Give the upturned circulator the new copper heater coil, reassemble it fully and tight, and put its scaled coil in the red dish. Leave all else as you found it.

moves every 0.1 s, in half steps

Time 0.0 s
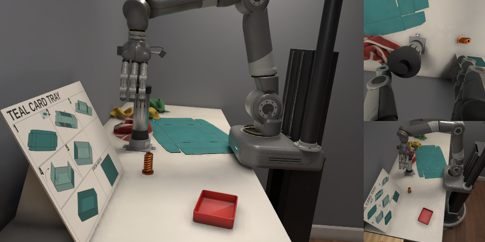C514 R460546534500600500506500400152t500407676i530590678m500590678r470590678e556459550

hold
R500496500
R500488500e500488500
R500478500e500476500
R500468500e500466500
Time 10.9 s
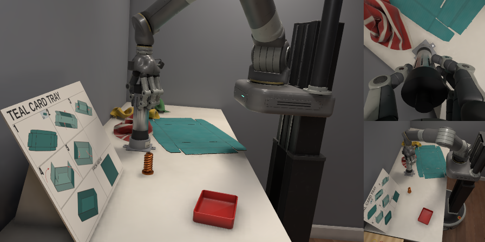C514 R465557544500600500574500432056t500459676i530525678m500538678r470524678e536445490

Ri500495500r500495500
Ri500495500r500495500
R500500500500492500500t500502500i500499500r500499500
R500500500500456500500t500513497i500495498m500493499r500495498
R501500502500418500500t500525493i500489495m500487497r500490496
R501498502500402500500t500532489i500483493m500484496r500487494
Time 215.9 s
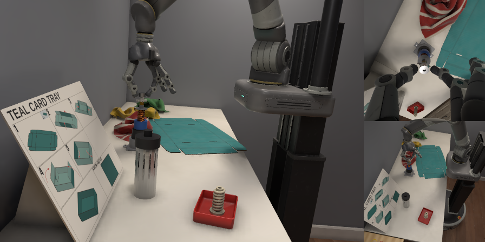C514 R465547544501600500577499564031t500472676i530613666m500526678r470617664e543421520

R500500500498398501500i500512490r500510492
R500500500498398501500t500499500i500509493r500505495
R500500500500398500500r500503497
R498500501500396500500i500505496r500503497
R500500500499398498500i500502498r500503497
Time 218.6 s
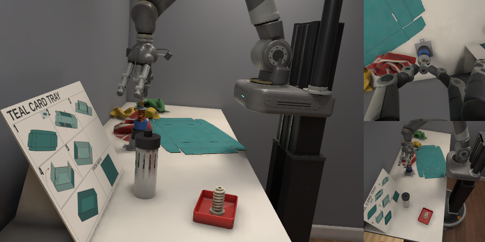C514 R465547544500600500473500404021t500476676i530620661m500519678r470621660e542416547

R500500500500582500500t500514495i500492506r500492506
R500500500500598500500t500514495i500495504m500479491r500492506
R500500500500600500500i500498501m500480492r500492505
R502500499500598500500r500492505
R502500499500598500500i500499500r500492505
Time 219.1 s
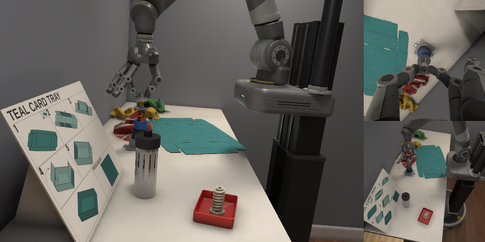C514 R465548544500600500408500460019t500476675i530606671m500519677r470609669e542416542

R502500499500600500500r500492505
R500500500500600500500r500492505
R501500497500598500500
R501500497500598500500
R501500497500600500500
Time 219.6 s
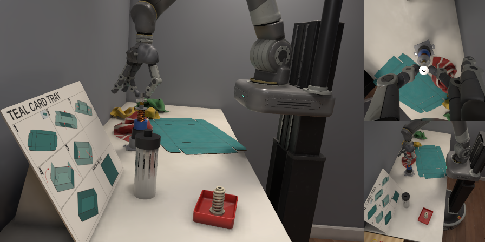C514 R465548545500600500410500545019t500477675i530602674m500519677r470600675e542417538

R501500497500600500500
R499500498500598500500e501506470
R499500498500598500500
R499500498501600502500
R499500498501598502500
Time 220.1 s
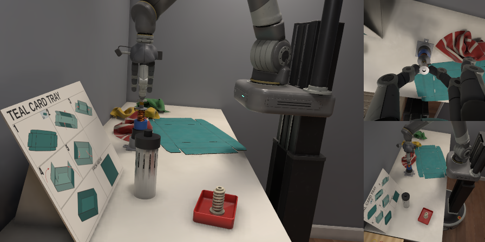C514 R466548545500600500496500600019t500477675i530601674m500519677r470599675e542418530

R499500498500598500500
R499500498500600500500
R499500498500600500500
R499500498500598500500
R499500498500598500500
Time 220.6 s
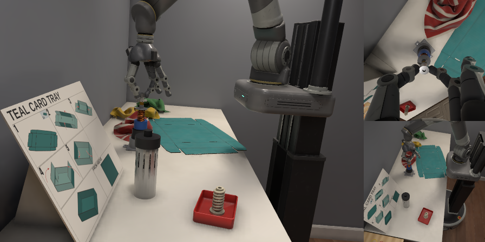C514 R466548544500600500580500560019t500477675i530601674m500519677r470599675e542421521

R499500498500598500500
R500500500500598500500
R500500500500592500500
R500500500500556500500
R500500500502518499500
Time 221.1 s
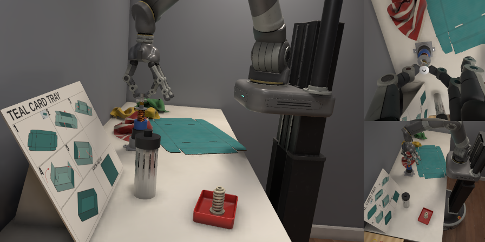C514 R466548544500600500599500484019t500477675i530601674m500519677r470599675e542426510

hold
Rt500509497m500486495r500499500
R500500500t500505498i500505497m500491497
Rt500502499i500502499m500497499
Rt500499500i500501500m500501500r500501500
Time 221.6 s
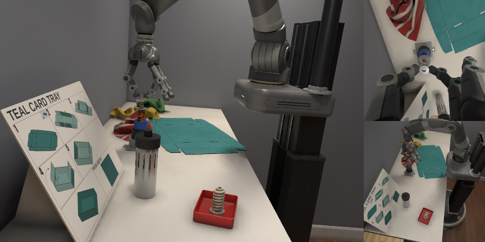C514 R466548544501600500598499481021t500476675i530602674m500520678r470598675e542427509

R500500500500498500500t500498500i500499500m500502500
R500500500500492500500t500497500m500503500
R500500500500456500500t500497500i500498501m500503500
R501500502498418501500t500497500i500501500m500503500r500505497
R499500503498404501500t500499500i500511494m500503500r500513492
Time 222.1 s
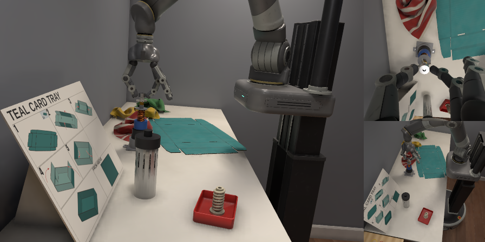C514 R466548544500600500599500515028t500473675i530601674m500524678r470600675e542424515

R501500502500400500500t500499500i500518488r500518488
R500498500500400500500i500513491r500518487
R500498500500402500500m500501500r500513490
R498500501500402500500i500505496r500508493
R498500501500402500500i500505495r500505496
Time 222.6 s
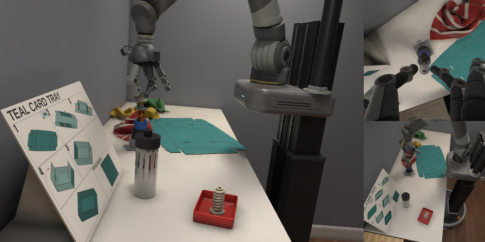C514 R465548544500600501543499590031t500472676i530617664m500526678r470622660e542419526

R500500500500402500500i500505496
R500500500499402498500i500505496
R500500500499402498500
R500498500498402501500i500505496
R500498500498400501500i500504496
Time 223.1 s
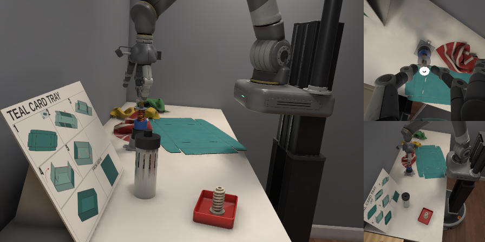C514 R465548544500600500459500591031t500472676i530621660m500526678r470625657e542417535

R500500500500402500500i500503497
R500500500500402500500
R500500500499400498500
R500500500499402498500
R500500500500402500500
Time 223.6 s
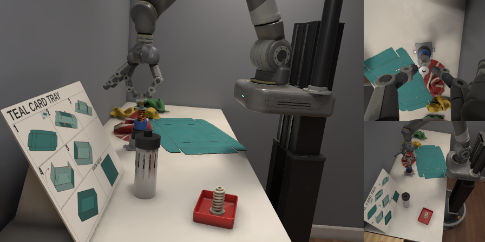C514 R465548544500600500400500508031t500472676i530625657m500526678r470624657e542417541

R500500500500402500500
R500500500500402500500e500498509
R500498500500402500500
R502500499500402500500
R500500500500400500500
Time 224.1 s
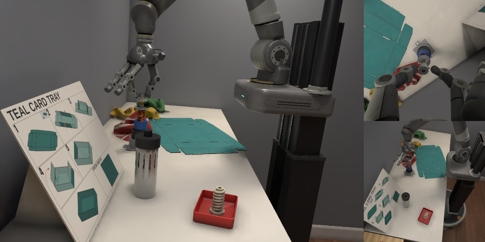C514 R465548544500600500437500423031t500472676i530625657m500526678r470624657e542416545

R500500500500408500500t500503500m500496500
R500500500500446500500t500504500m500495500
R500500500500484500500
Rt500504500m500495500
Rt500499500m500495500
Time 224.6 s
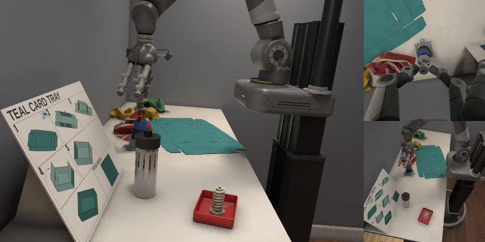C514 R465548544500600500476500403024t500474676i530625657m500522678r470624657e542416547

Rm500495500
R500500500500502500500t500503499m500496498
Rt500510497i500495505m500489495r500497502
R501500502500508500500t500515495i500493506m500482492r500493506
R500500500500544500500t500515495i500493506m500480492r500492506
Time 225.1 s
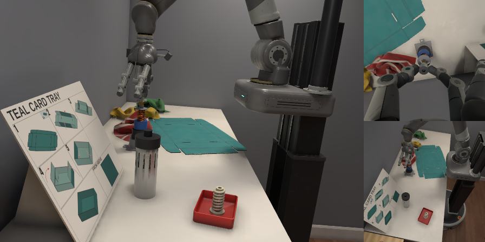C514 R465548544500600500473500404020t500476675i530621660m500519677r470621660e542416547

R500498500500582500500i500492506r500492506
R500498500500598500500i500492506m500480492r500492506
R500500500500598500500i500492506r500492505
R500498500500598500500i500492505r500492505
R500498500500600500500i500492505r500492505
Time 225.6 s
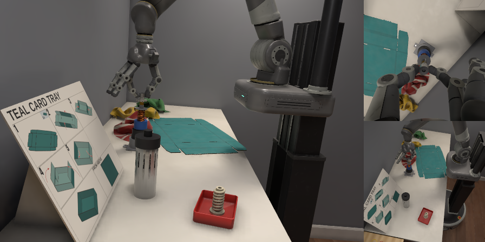C514 R465548544500600500412500452019t500477675i530611668m500518677r470610668e542416543

R500500500500600500500i500492505r500492505
R502500499500598500500i500492504r500492505
R502500499500598500500i500494503r500492504e503502474
R502500499500600500500
R501500497500598500500i500495502
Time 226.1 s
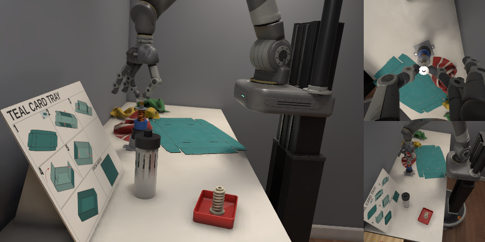C514 R465548544500600500415500553018t500477675i530600674m500518677r470598675e542417537

R501500497500598500500r500497501
R502498499500598500500
R501500497500600500500
R501500497500600500500
R499500498500598500500
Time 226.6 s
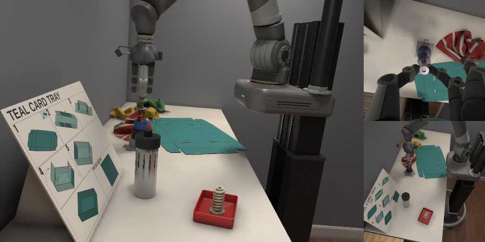C514 R465548545500600500496500600018t500477675i530595676m500519677r470595676e542418531

R499500498500598500500
R499500498500598500500
R499500498500598500500
R499500498500600500500e502516454
R499500498500600500500
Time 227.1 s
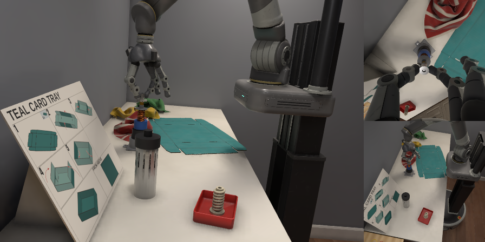C514 R466548544500600500580500560018t500477675i530595676m500519677r470595676e542421521

R499500498502598499500
R499500498502598499500
R499500498500592500500
R499500498501556502500
R499500498500518500500
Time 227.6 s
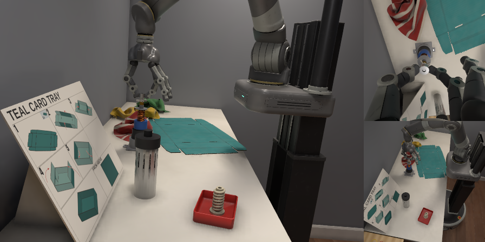C514 R466548544500600500598500482018t500477675i530595676m500519677r470595676e542427509

hold
hold
Rt500510497m500484494
Rt500503499m500495498
Rt500499500m500501500
R500500500500490500500t500498500m500502500
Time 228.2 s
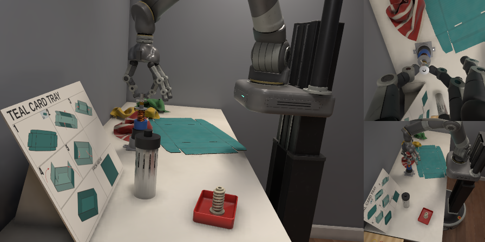C514 R465548544501600500598500482021t500476675i530595676m500521678r470595676e542427509

R500500500500454500500t500497500m500503500
R501500502500418500500t500496500m500503500
R501500502500402500500
R501500502500400500500t500499500i500502499m500502500r500502499
R500498500500400500500t500499500i500515492m500503500r500515492
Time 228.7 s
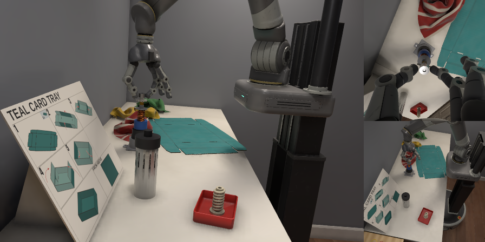C514 R466548544500600500586499552028t500472675i530595676m500524678r470595676e542422519

R498498501500402500500i500520488r500517491
R498500501497402499500i500520488r500517490
R500500500497400499500i500514490r500515489
R500500500500402500500t500499500i500510492r500513490
R500498500500402500500i500506495r500510492
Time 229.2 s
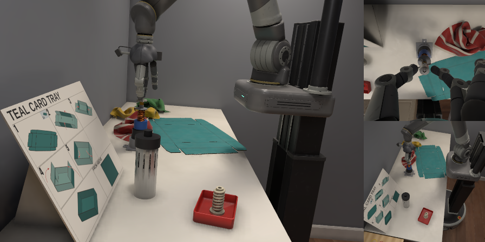C514 R465548544500600500506500600031t500472676i530620661m500526678r470619662e542419530

R500500500500402500500i500505496
R500500500500402500500
R500500500500402500500
R500500500499400498500r500501499
R500500500499400498500
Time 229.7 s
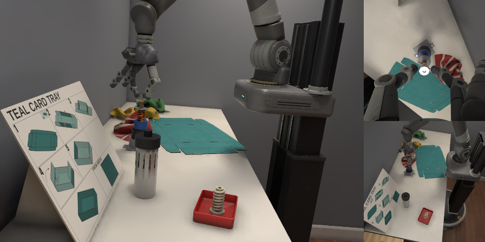C514 R465548544500600500415500553032t500471676i530625657m500526678r470624657e542417537

R500498500498402501500
R501498502500402500500
R500500500500402500500
R499500498500402500500
R500500500500402500500
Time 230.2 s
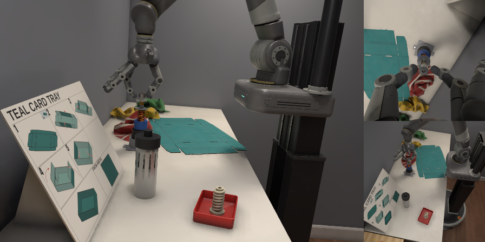C514 R465548544500600500408500461032t500471676i530625657m500526678r470625657e542416543

R500500500499402498500
R500500500499402498500
R500500500500402500500
R501500502500408500500t500503500m500496500
R503500501500444500500t500504500m500495500
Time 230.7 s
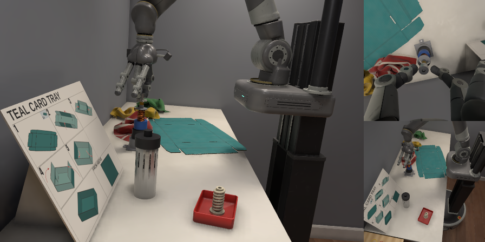C514 R465548544500600500474500404029t500472676i530625657m500525678r470625657e541416547

R500500500t500504500
Rt500504500m500495500
Rt500504500m500495500
Rt500499500m500495500
R500500500500502500500t500501500m500499500
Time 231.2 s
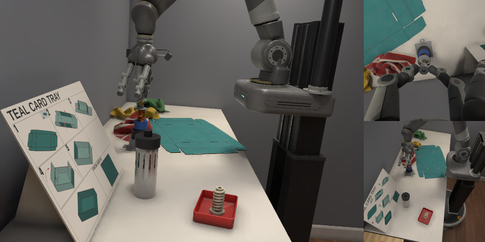C514 R465548544500600500476500403021t500475676i530625657m500519678r470625657e542416548

Rt500511496i500498502m500483493r500497503
R500500500500502500500t500523491i500494505m500468484r500494505
Rt500530486i500491508m500458475r500493506
R500498500500508500500i500492507r500492506
R500498500500544500500t500529487i500492506m500459476r500492506e500500487
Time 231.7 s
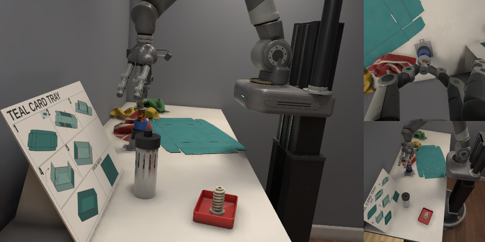C514 R465548544500600500472500404016t500478675i530617663m500517677r470618662e541416547

R500498500500580500500i500492506r500492506
R500498500500598500500i500494504r500492505
R500498500500602500500i500498501r500492505
R500498500500604500500r500492505
R500498500500604500500i500502499r500492505
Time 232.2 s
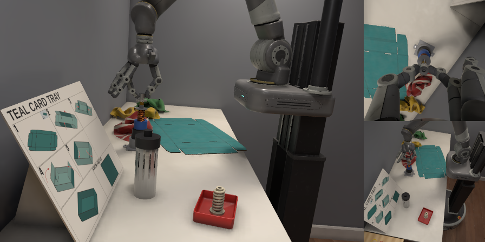C514 R465548544500600500404500472016t500478675i530604673m500517677r470605671e541416543

R500498500502604499500r500492505
R502500499502604499500r500493504
R502500499500602500500
R502498499500602500500
R501500497500604500500e502504472
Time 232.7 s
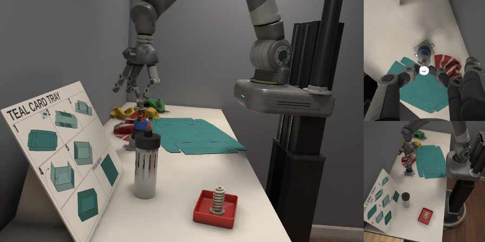C514 R465548545500600500419500559016t500478675i530607671m500518677r470597676e542417538

R501500497500604500500
R501498497500602500500
R499500498500602500500
R499500498500604500500
R499500498500604500500
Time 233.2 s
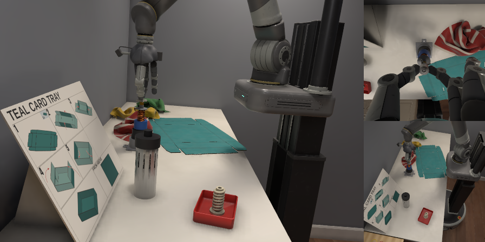C514 R466548545500600500517500599016t500478675i530607671m500518677r470597676e542418530

R499500498500604500500
R499500498500604500500
R499500498500604500500
R499500498500600500500e501516453
R499500498500582500500
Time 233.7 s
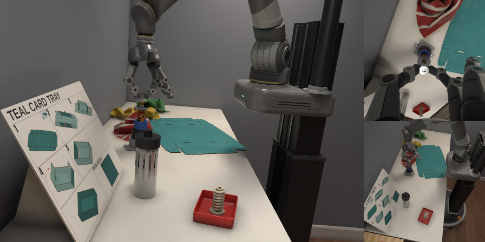C514 R466548544500600500591500541016t500478675i530607671m500518677r470597676e542422520

R499500498500562500500
R499498498500554500500
R499498498500552500500
R499500498501550502500
R499500498501548502500
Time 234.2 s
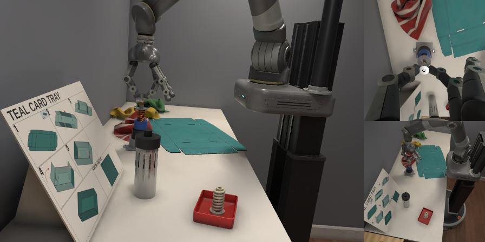C514 R466548544500600500600500491016t500478675i530607671m500518677r470597676e542425512

R500498500500532500500
hold
hold
R498500501500520500500
R498500501500534500500
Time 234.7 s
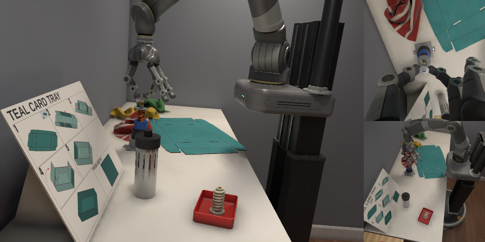C514 R466548544501600500596499473016t500478675i530607671m500518677r470597676e541427508

R500498500500524500500
hold
hold
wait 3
R499498503
R499498503501504502500
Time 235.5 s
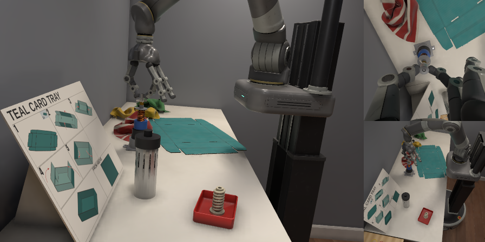C514 R466548544501600500594499467016t500478675i530607671m500518677r470597676e541428507

hold
hold
R499498503500520500500
R499498503500534500500e498518474
R500498500500526500500
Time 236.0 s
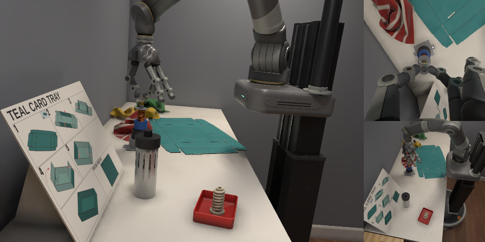C514 R466548544501600500589500454016t500478675i530607671m500518677r470597676e541430504

hold
hold
Rt500522490m500466482r500499500
Rt500511497i500499500m500479492r500498500
Rt500486507i500498501m500502502r500497501
Rt500452508i500493504m500548507r500496502
